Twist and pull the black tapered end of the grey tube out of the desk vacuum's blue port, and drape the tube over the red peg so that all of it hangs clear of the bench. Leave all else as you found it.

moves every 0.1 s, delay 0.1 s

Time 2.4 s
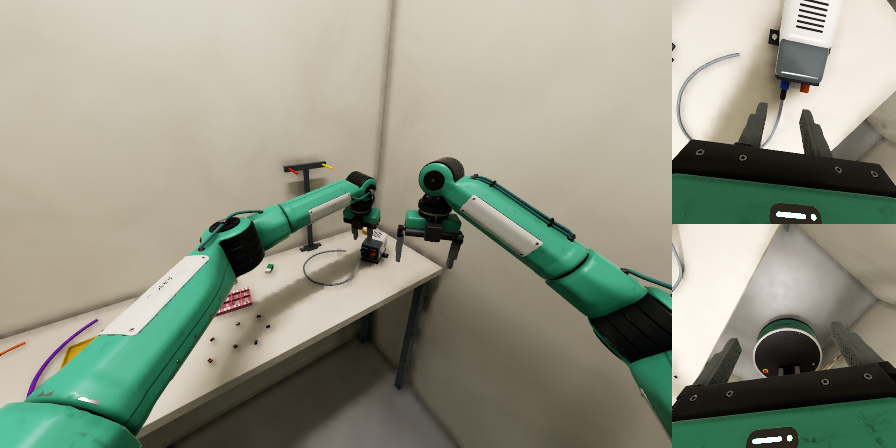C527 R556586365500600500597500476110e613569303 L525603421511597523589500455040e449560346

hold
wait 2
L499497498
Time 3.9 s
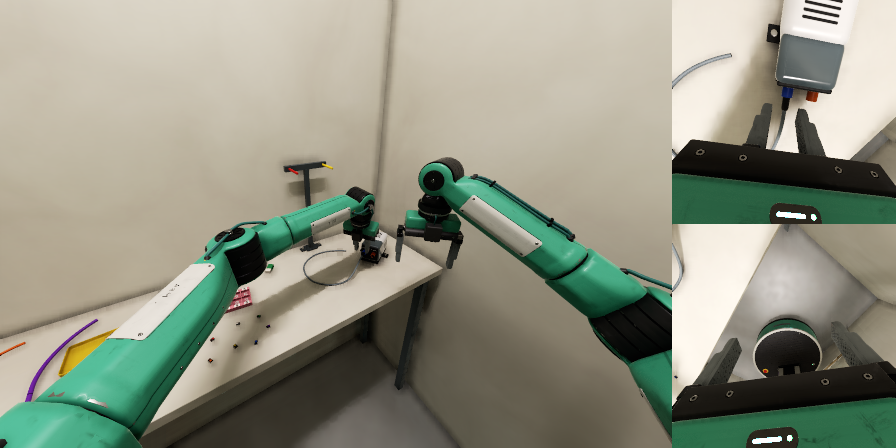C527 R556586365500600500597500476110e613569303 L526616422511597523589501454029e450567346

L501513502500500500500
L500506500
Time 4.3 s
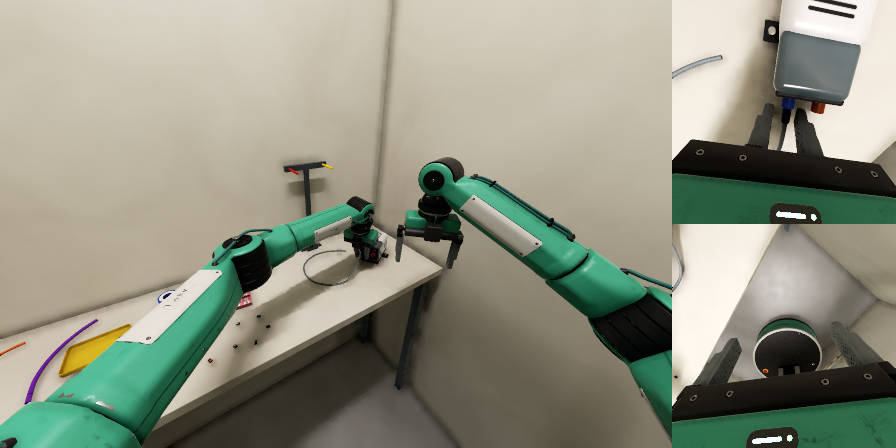C527 R556586365500600500597500476110e613569303 L526623424512597523589500454026e453570346

L499499499500500500474
hold
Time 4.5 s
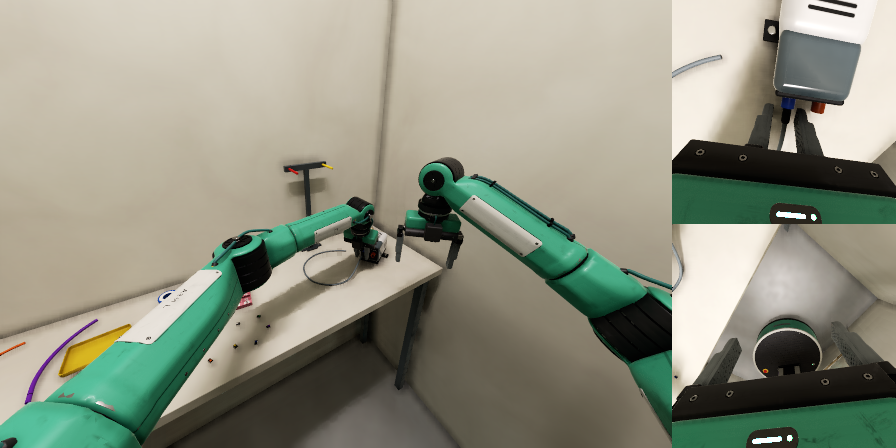C527 R556586365500600500597500476110e613569303 L526623424512597523589500454026e452570346

hold
hold
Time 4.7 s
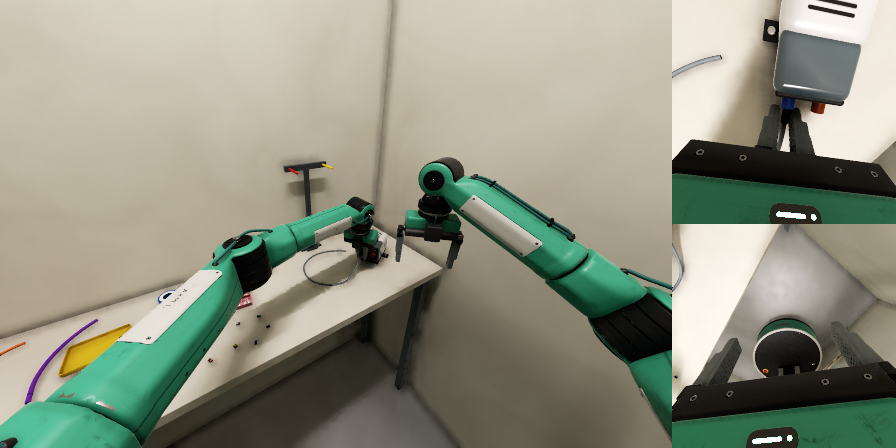C527 R556586365500600500597500476110e613569303 L527623424512597523589500454009e453570346

hold
hold
L500498499499500497500
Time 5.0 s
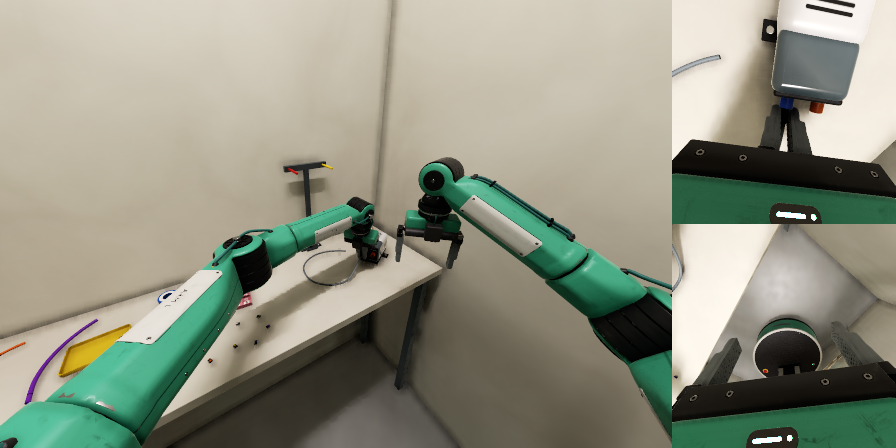C527 R556586365500600500597500476110e613569303 L527623424512597523589500454009e453570346

L501498498498500494500
L501498497496500490500
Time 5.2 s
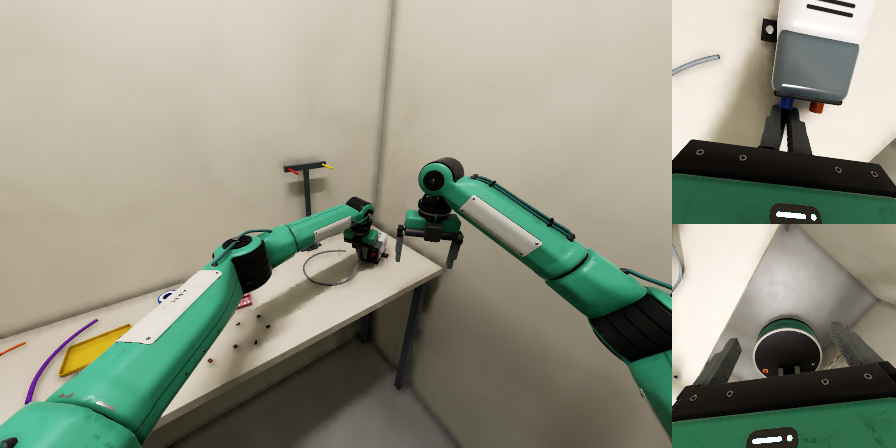C527 R556586365500600500597500476110e613569303 L527623424514597521589497454009e452571346

L501498496494500487500
L500498495492500485500
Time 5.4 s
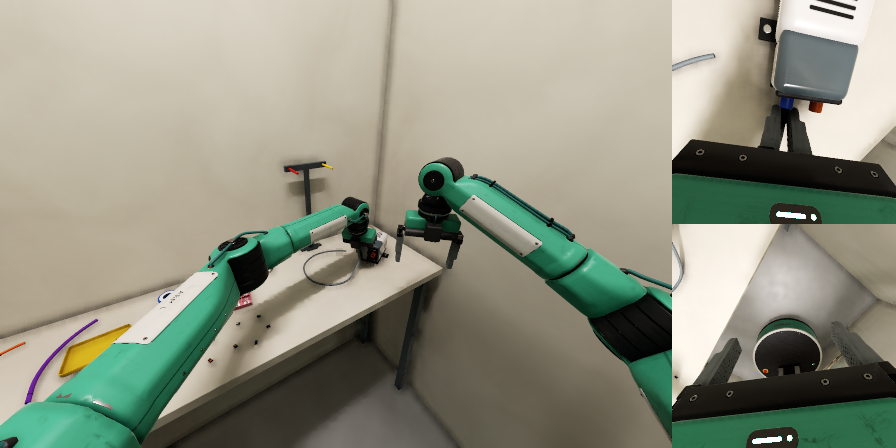C527 R556586365500600500597500476110e613569303 L527623423519596519588491454009e450572346

L500498494492500485500
L499498493492500486500
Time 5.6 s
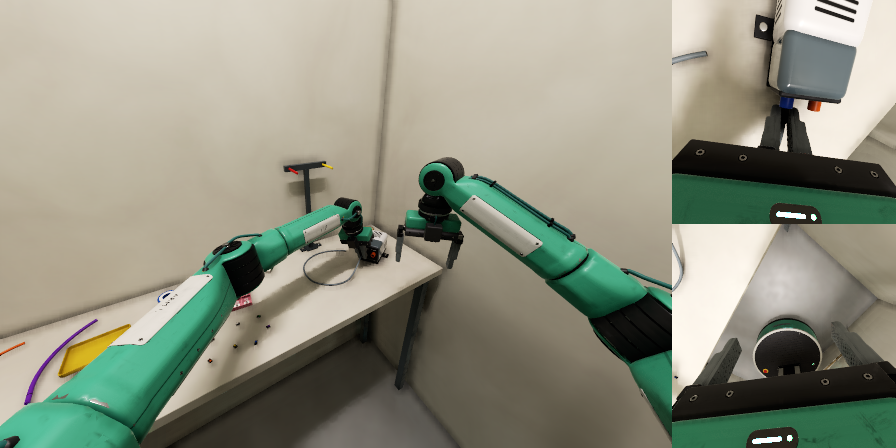C527 R556586365500600500597500476110e613569303 L527623423533594513586476455009e447574346

L499498491492500486500
L498498489492501487500
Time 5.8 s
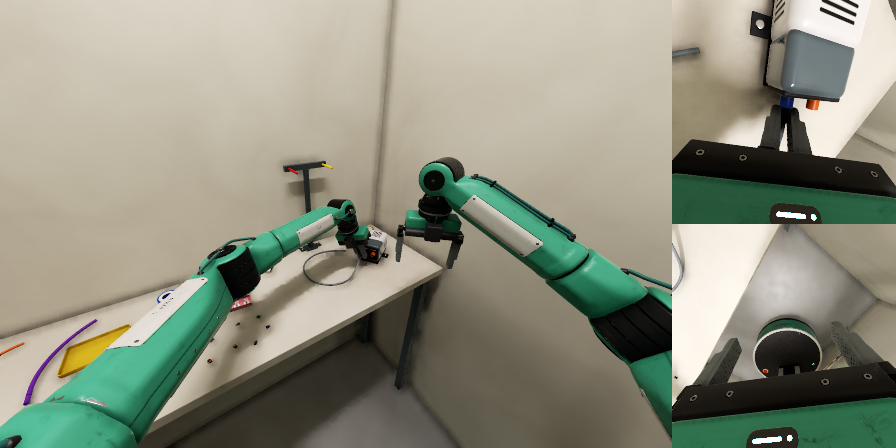C527 R556586365500600499597500476110e613569302 L527623422542590508583465457009e445576345

L497498487494501489500
L496498486495501492500
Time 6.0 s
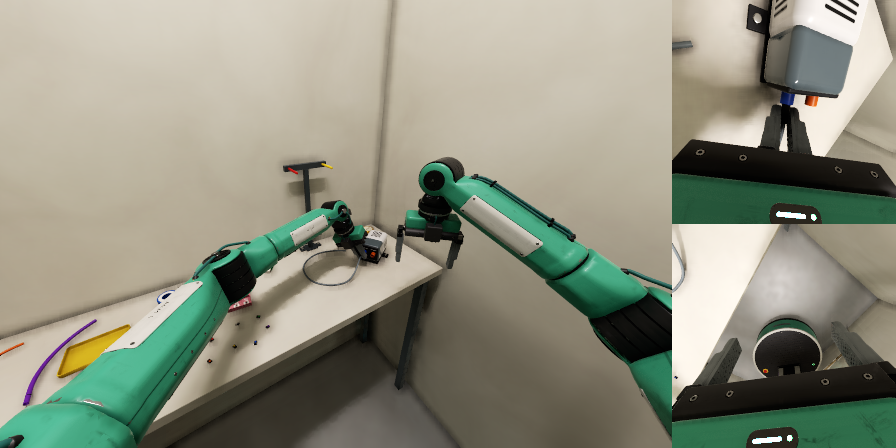C527 R556586365500600499597500476110e613569302 L527623421550586504579455459009e442579345

L496498487497500495500
L495499489498500497500
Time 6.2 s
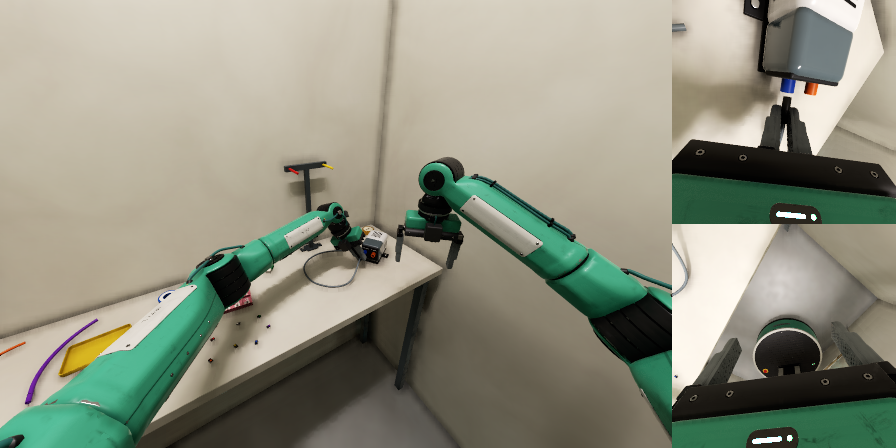C527 R556586365500600500597500476110e614569303 L527623419554584501577451459009e439582345

L496501490
L497500494
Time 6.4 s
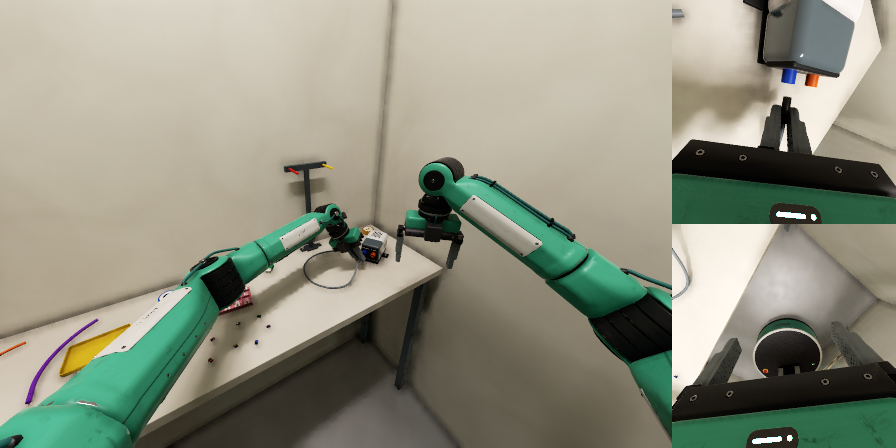C527 R556586365500600500597500476110e613569303 L525623417556583500576448460009e435583345

hold
hold
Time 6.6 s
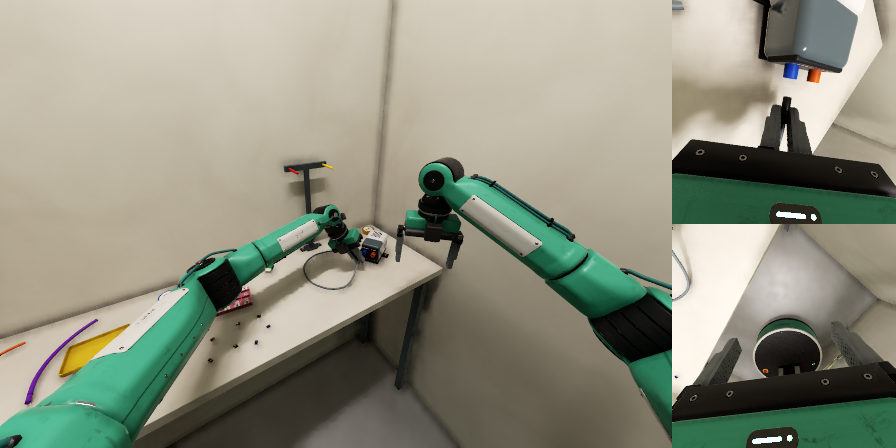C527 R556586365500600499597500476110e613569303 L525623416556583500576448460009e433584345

hold
hold
L498493497502498501500
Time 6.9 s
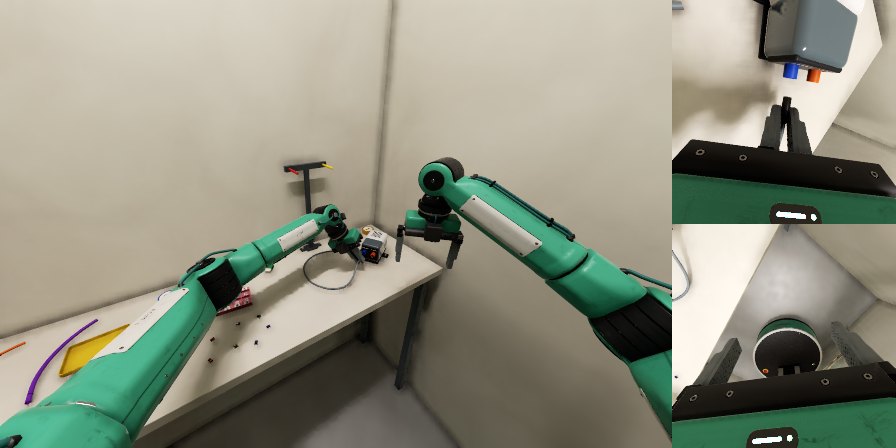C527 R556586365500600500597500476110e613569303 L525623416556583500576448460009e433584345

L497486494503495501500
L495477492505491501500
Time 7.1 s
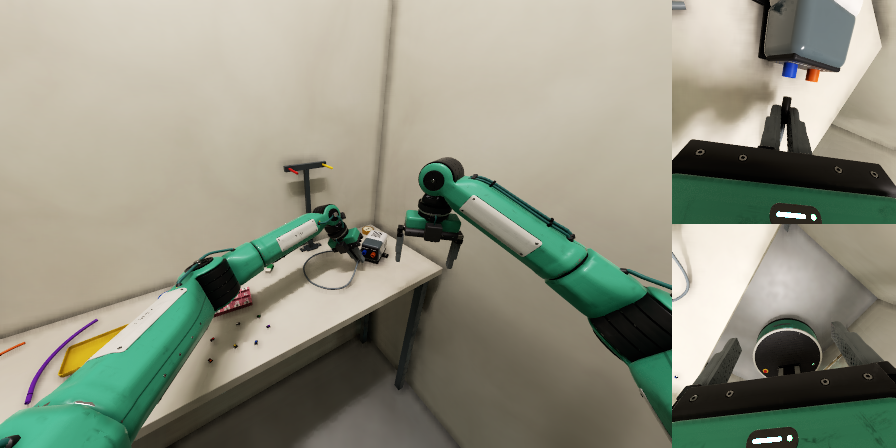C527 R556586365500600500597500476110e613569303 L524621415556583503577450461009e432584344

L493471492507489501500
L490464494509487502500
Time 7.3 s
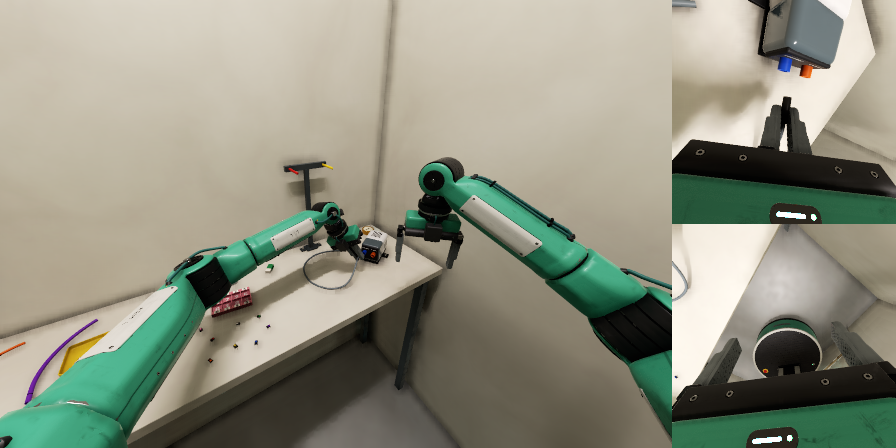C527 R556586365500600500597500476110e613569303 L523616414554583510580452465009e428582344

L487460497509485502500
L485459502510484502500
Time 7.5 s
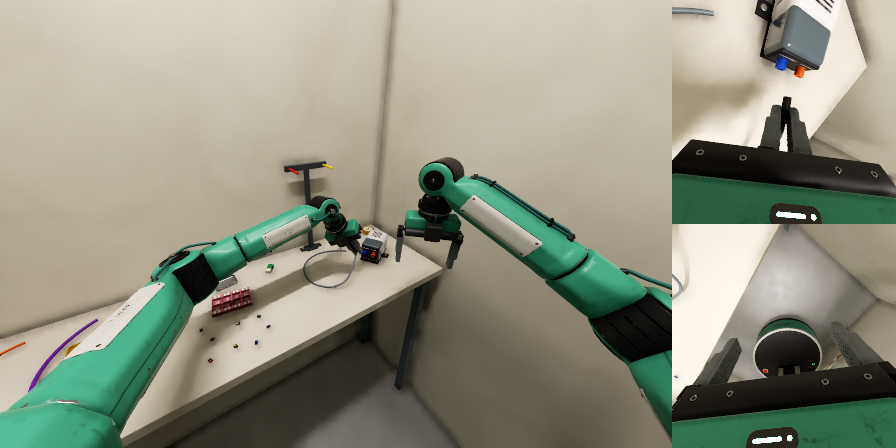C527 R556586365500600500597500476110e614569303 L521608413552583521584455470009e422579344

L483459507510484502500
L481460509510484503500
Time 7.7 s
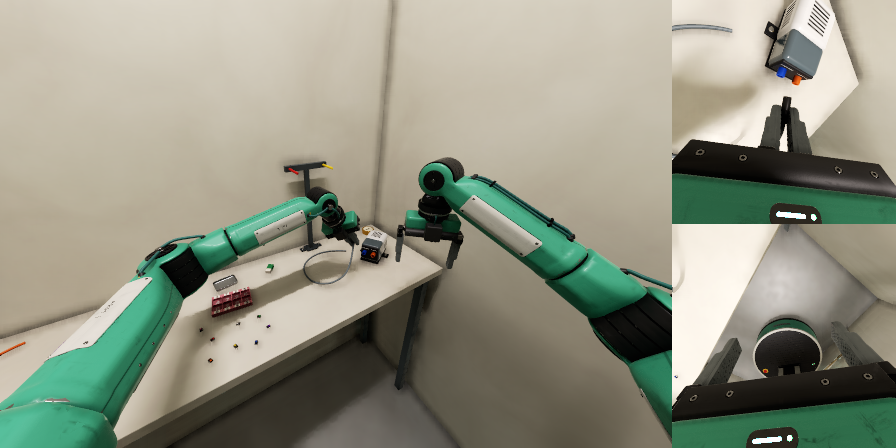C527 R556586365500600500597500476110e614569303 L518602414548582530587458476009e417574344

L481460511510484503500
L480460512510483502500
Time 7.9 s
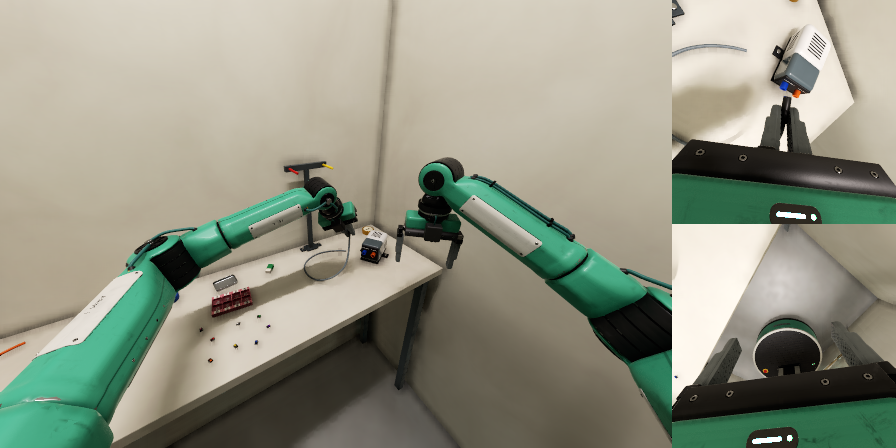C527 R556586365500600500597500476110e613569303 L513592416541580544591462485009e415569343

L480461512510483502500
L481461511511484502500
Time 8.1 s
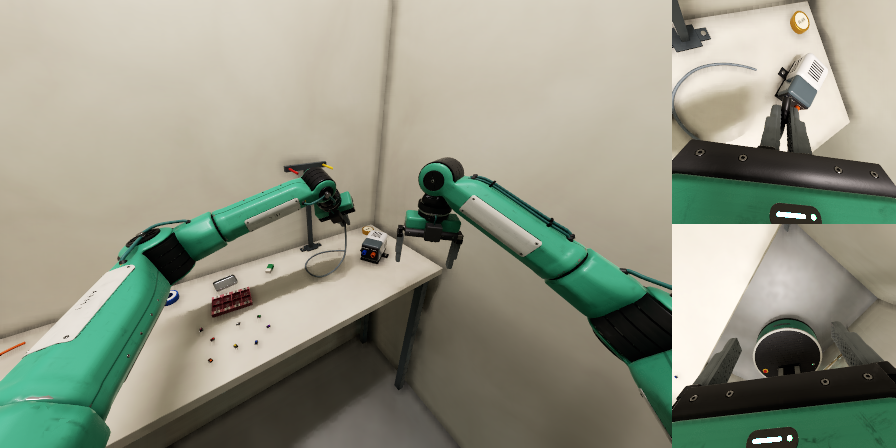C527 R556586365500600500597500476110e613569303 L509583419534577555593463494009e413565343

L481460511511484503500
L480460511510483503500
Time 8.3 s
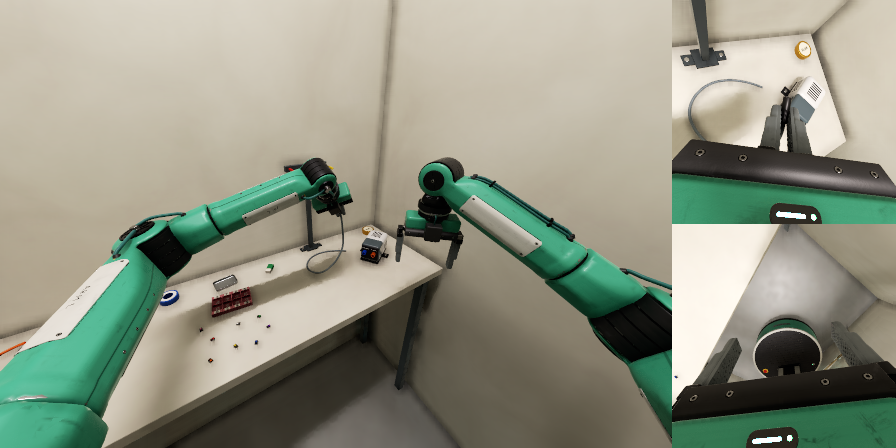C527 R556586365500600500597500476110e613569303 L505575422526572564594465502009e413560343

L481460511510483503500
L482460510510484502500
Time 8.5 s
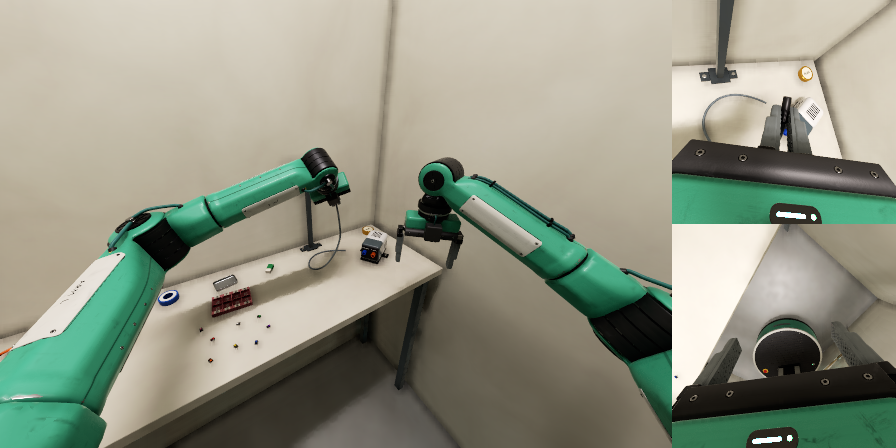C527 R556586365500600500597500476110e613569303 L501567425515568572594467511009e413556343

L482459510511484502500
L481459510511483502500
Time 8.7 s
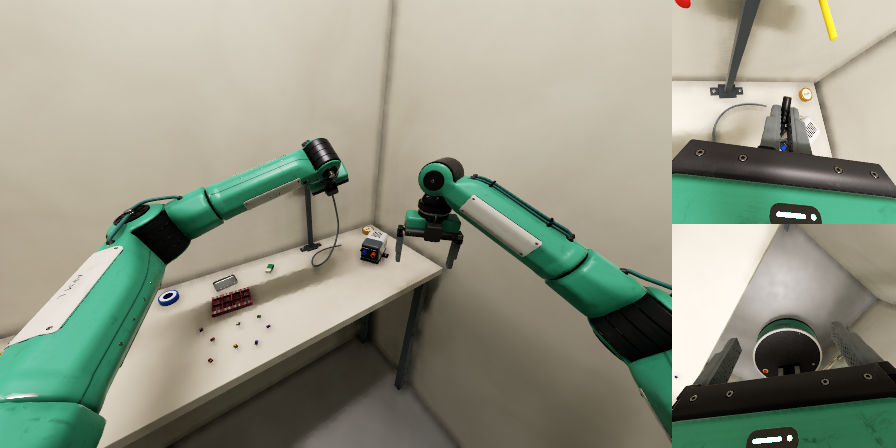C527 R556586365500600500597500476110e613569303 L497559427506563578592467520009e414552343

L482459510510483503500
L484458510510484503500
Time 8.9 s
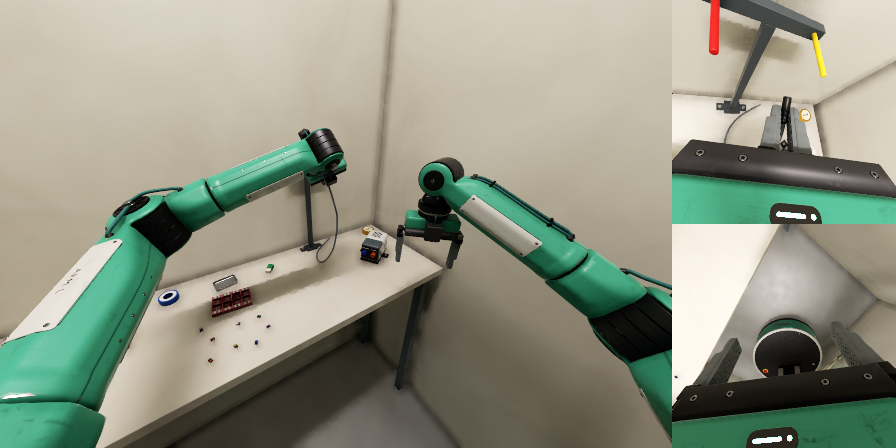C527 R556586365500600500597500476110e614569303 L493550430495556583590466528009e416547342

L484458510511484503500
L484458509511483502500e523484501
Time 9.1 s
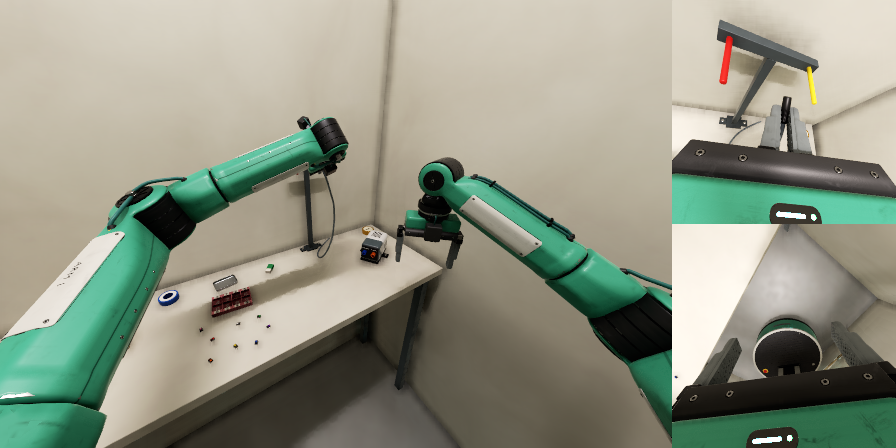C527 R556586365500600500597500476110e613569303 L490544432487552585588466535009e420543342

L484458508510483502500e523483499
L483459508510484503500e523475496
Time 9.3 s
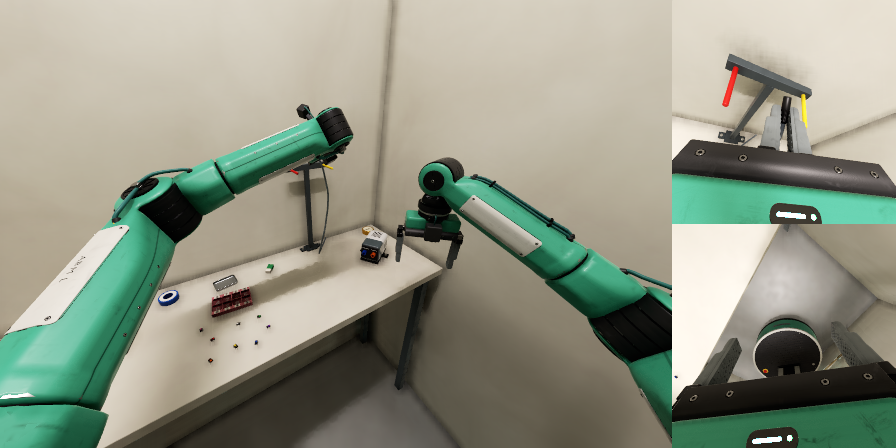C527 R556586365500600500597500476110e613569303 L487535434475545586583464542009e424539342

L480459508511484503500e521468492
L477460506511484502500e519467490
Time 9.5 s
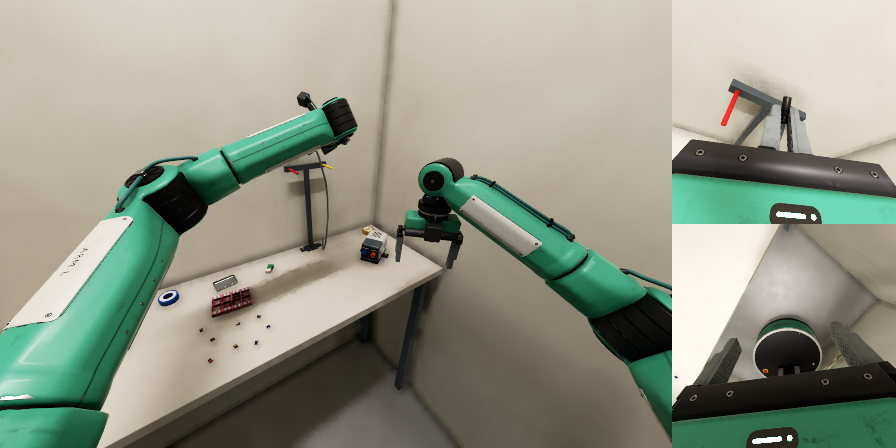C527 R556586365500600499597500476110e613569303 L482524437461536585577462551009e428534341

L474462503510484502500e519470490
L470468498510485500500e511474490
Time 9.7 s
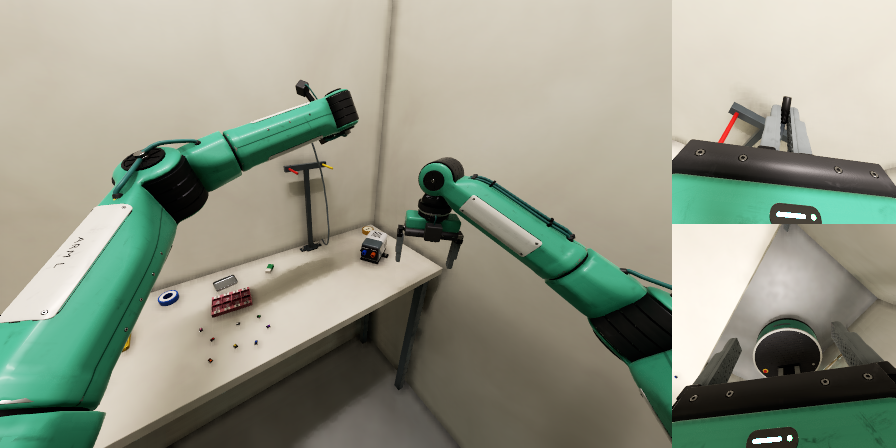C527 R556586365500600500597500476110e613569303 L477516439451529582571459557009e431526339

L466474493510486498500e500482491
L463483488511489493500e485489493
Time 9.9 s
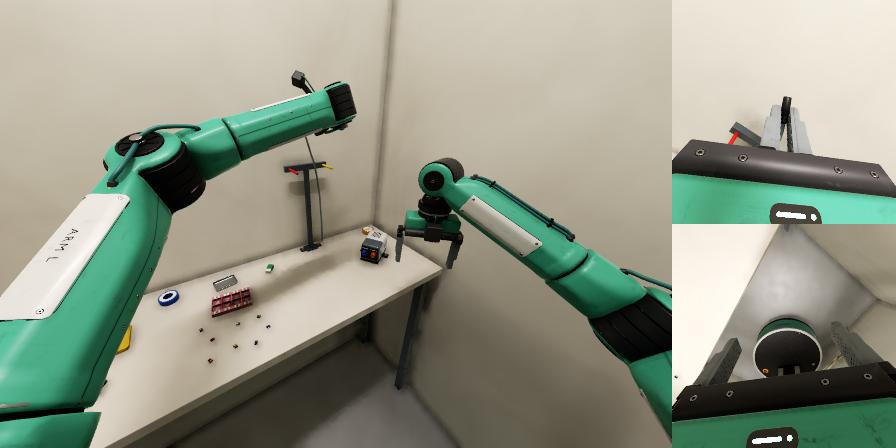C527 R556586365500600500597500476110e613569303 L472511439444524579566456560009e433520336

L463492483511492488500e473491491
L464501480511494485500e465496491
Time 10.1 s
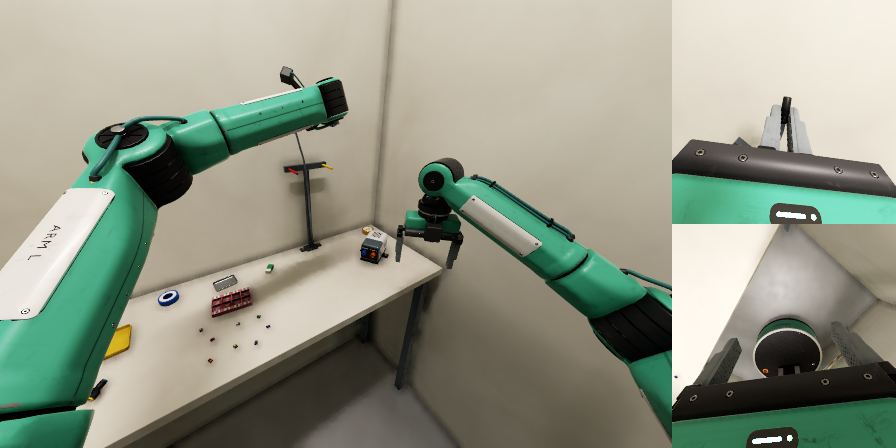C527 R556586365500600500597500476110e613569303 L463507436438520575557445562009e430517335

L466506478510494484500e463502492
L468513479510494485500e465503492
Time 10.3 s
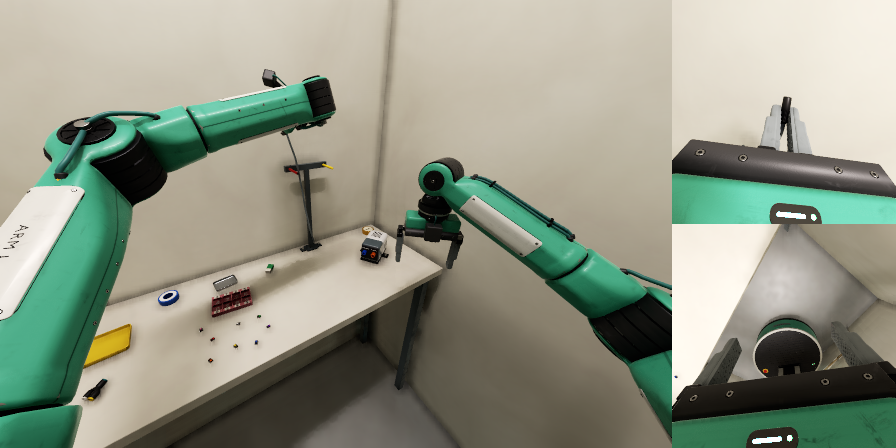C527 R556586365500600500597500476110e614569303 L455508432437522575547434559009e422515332

L471520481510494485500e467505492
L474526482511494485500e470512495
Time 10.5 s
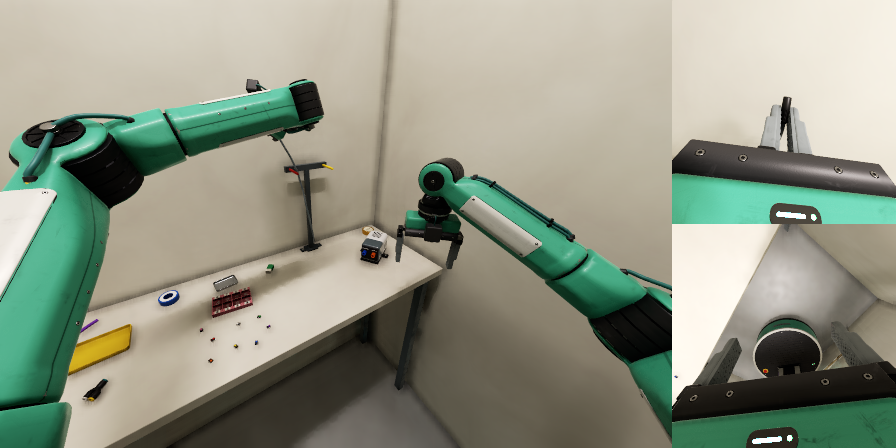C527 R556586365500600500597500476110e614569303 L448511428436523574537425555009e413516330

L478529484511494485500e474512495
L481532487510494485500e479510495
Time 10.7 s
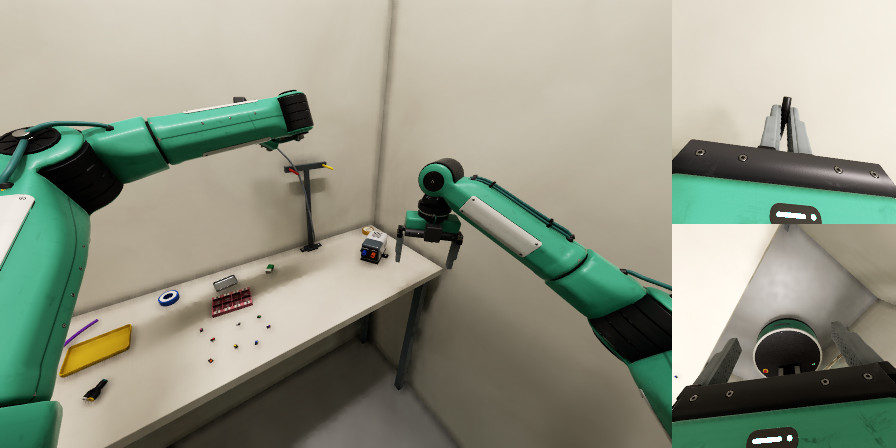C527 R556586365500600500597500476110e614569303 L444516425436524573529419552009e406518329

L484534488510494485500e481513498
L487536490510494485500e484516500
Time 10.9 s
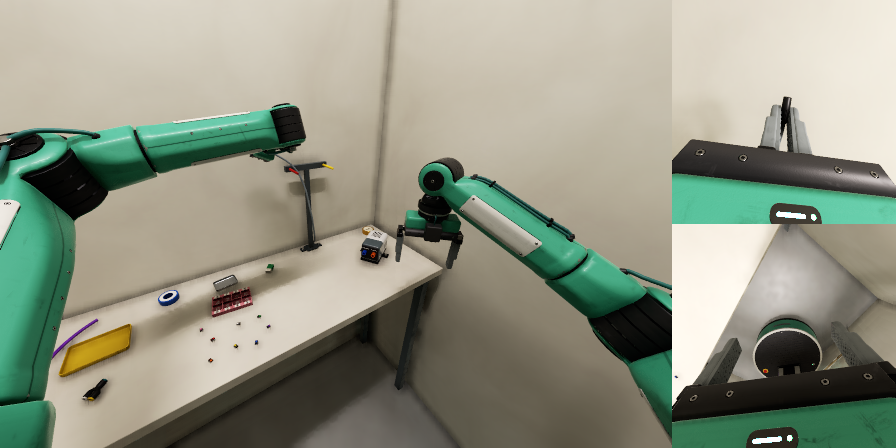C527 R556586365500600500597500476110e614569303 L439524422436526572514412545009e401520327

L489538491511494485500e487512499
L491538493511494485500e489514500
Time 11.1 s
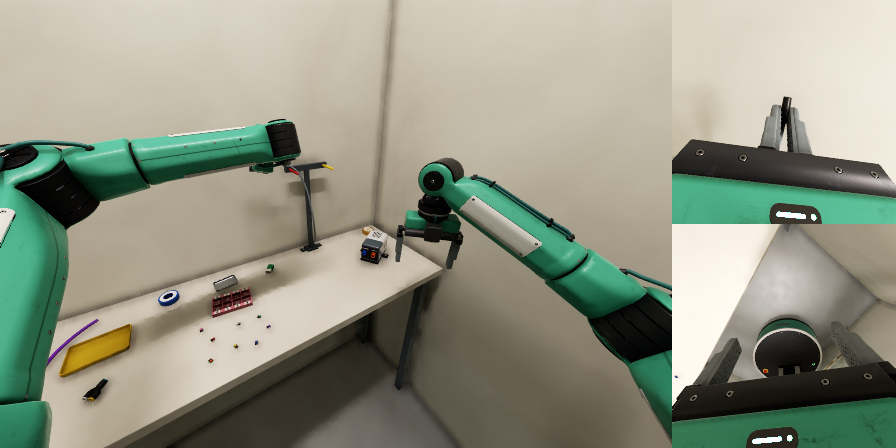C527 R556586365500600500597500476110e614569303 L436533420436528571502408538009e397523327

L493538493511494485500e490519503
L494539495510494485500e492522505
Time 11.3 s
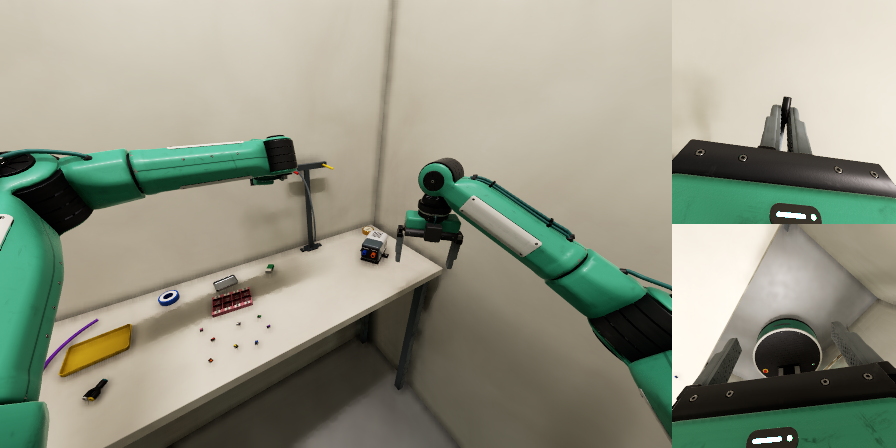C527 R556586365500600500597500476110e614569303 L434541419436529571490405530009e394525326

L496540496510494485500
L499540497511494485500
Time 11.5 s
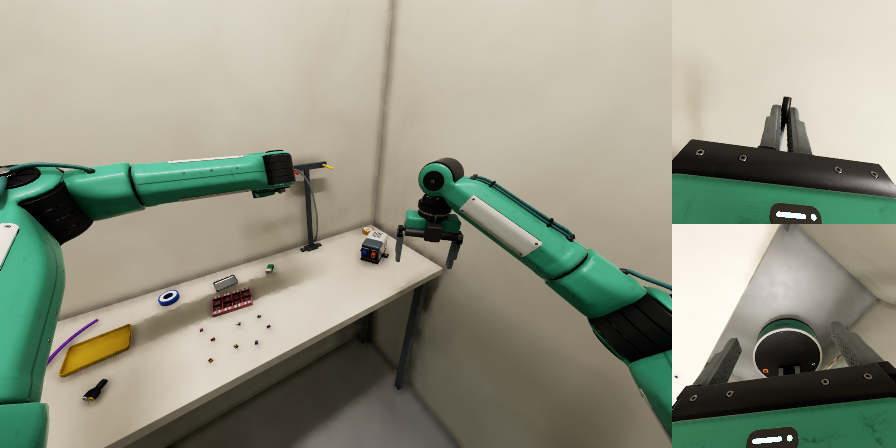C527 R556586365500600500597500476110e614569303 L433550418436531570478405522009e391530327

L501539499511494485500
L503539501511495485500
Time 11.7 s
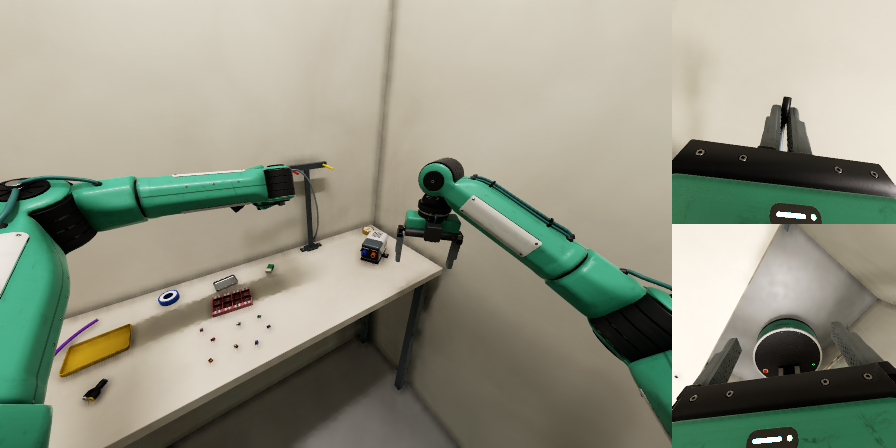C527 R556586365500600500597500476110e614569303 L433556418436532570470406515009e390535328

L506539502511495485500
L509539504511494485500e511512510
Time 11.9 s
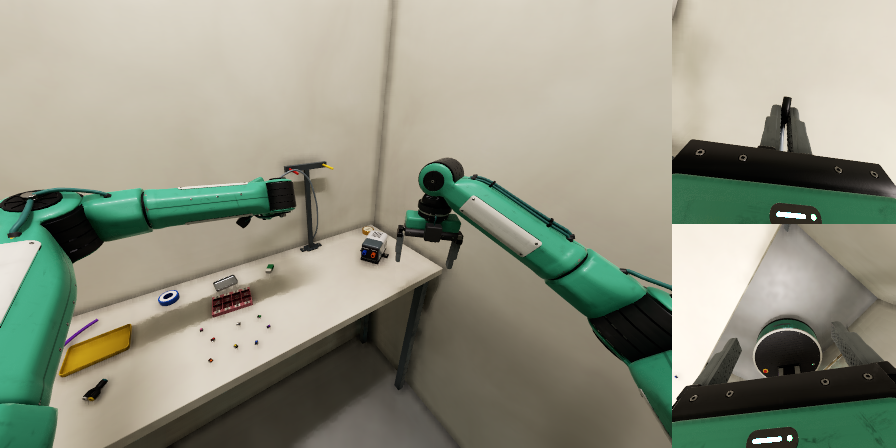C527 R556586365500600500597500476110e614569303 L434567418437534570456410504009e389540329

L513536506511494486500e515508511
L516534508511495485500e517514513
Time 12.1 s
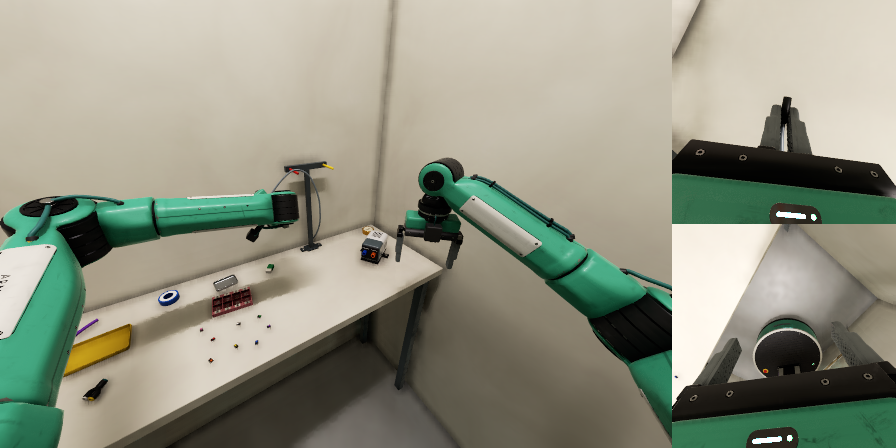C527 R556586365500600500597500476110e614569303 L436576419438535570447416495009e391543331

L519534509511495485500
L520532512511494485500
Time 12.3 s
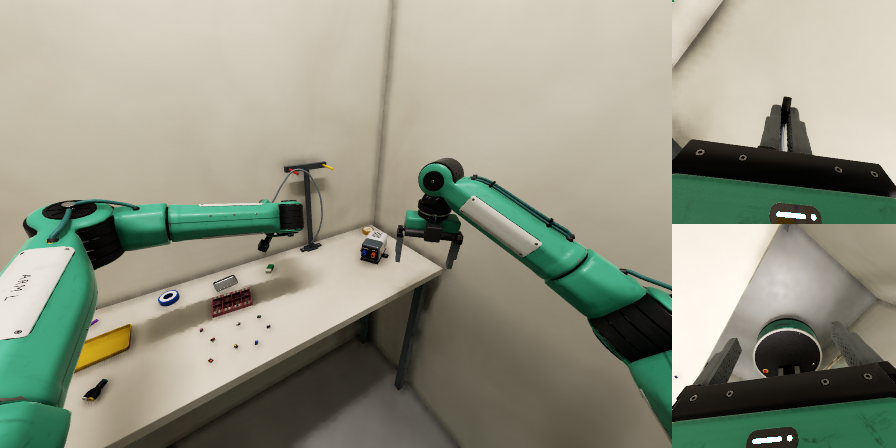C527 R556586365500600500597500476110e614569303 L439583421439536570438423486009e394546333

L523530513511495485500
L524528514511495485500
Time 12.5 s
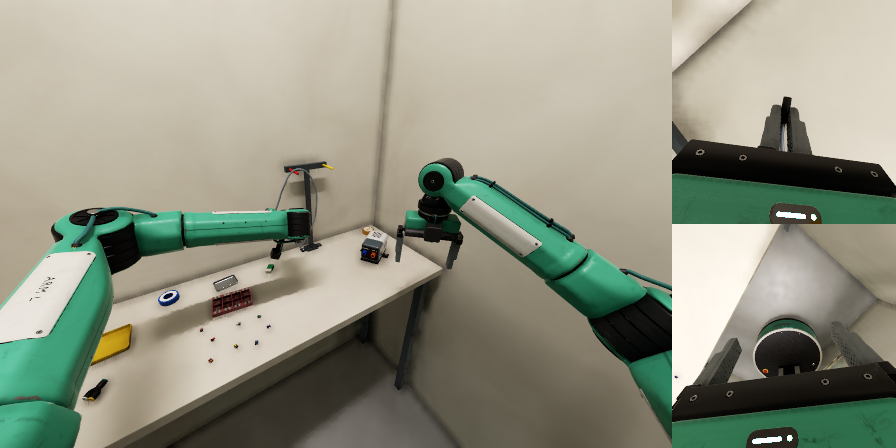C527 R556586365500600500597500476110e614569303 L444590424440538570431432477009e398550336

L525525514510495486500e528514513
L523522513509495487500e527508511
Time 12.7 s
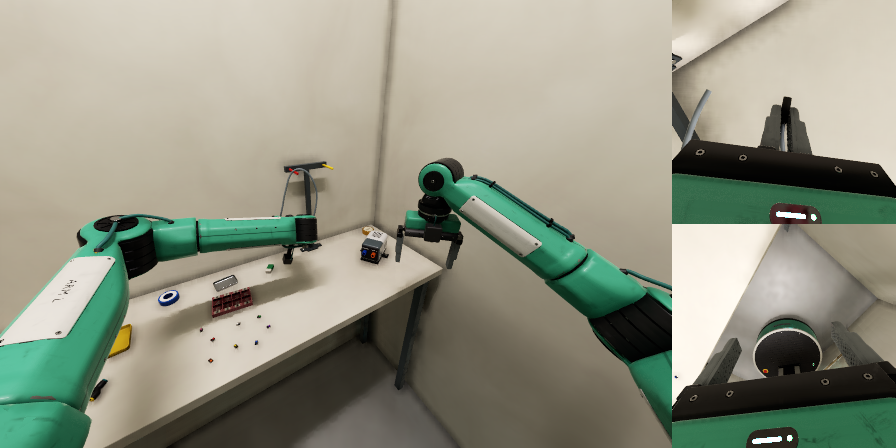C527 R556586365500600500597500476110e614569303 L447595427441538571426439471009e402555339

L520517511508496489500e524507509
L515513507506498492500
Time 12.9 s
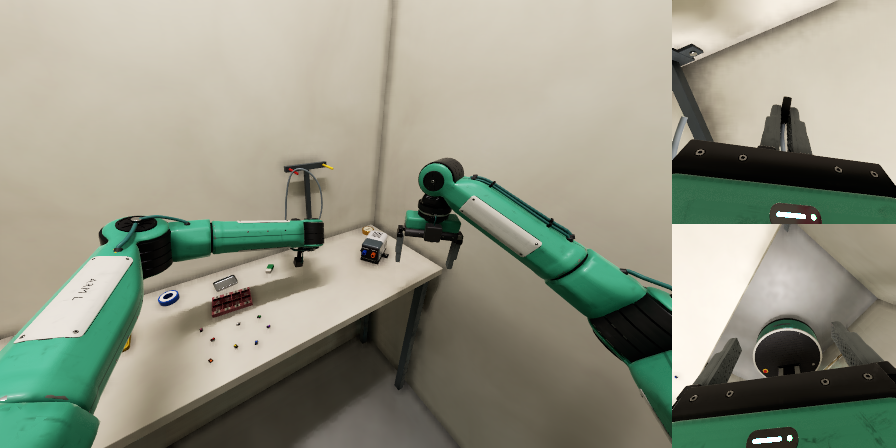C527 R556586365500600500597500476110e613569303 L453601430442539571421451463009e408557341

L509508504504499495500
L504503502502499497500
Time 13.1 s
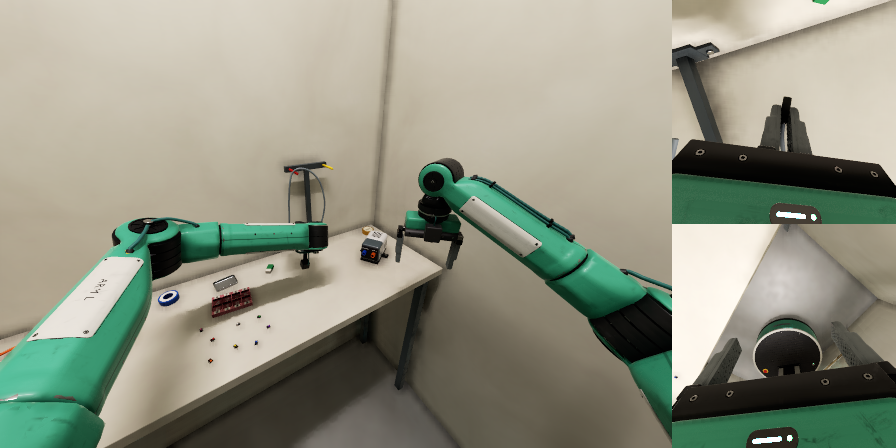C527 R556586365500600500597500476110e613569303 L456604432443539572420455460009e411558342

hold
hold
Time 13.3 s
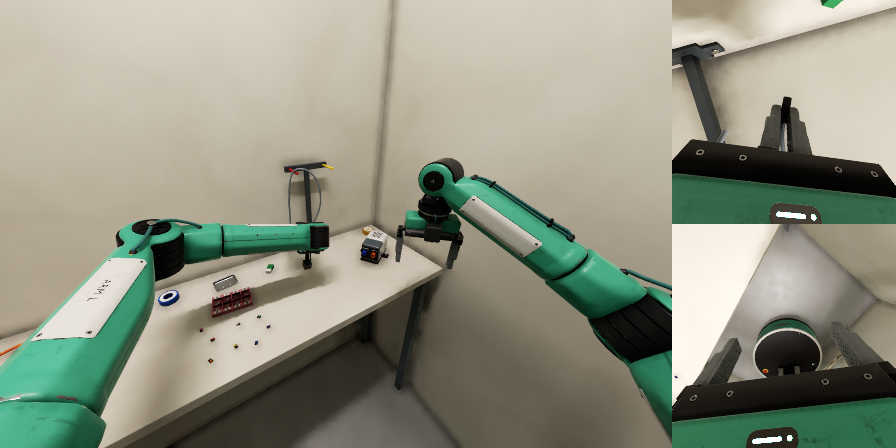C527 R556586365500600500597500476110e614569303 L457605433443540572419458459009e412559343

hold
hold
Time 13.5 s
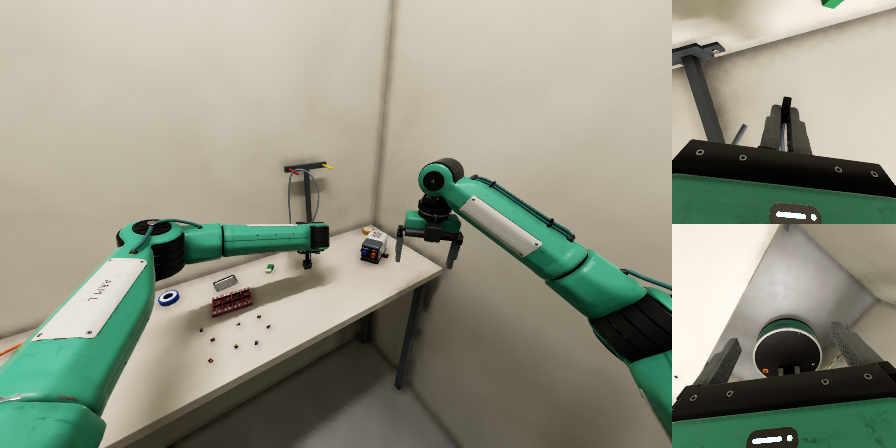C527 R556586365500600500597500476110e614569303 L457605433443540572419458459009e412559343

hold
hold
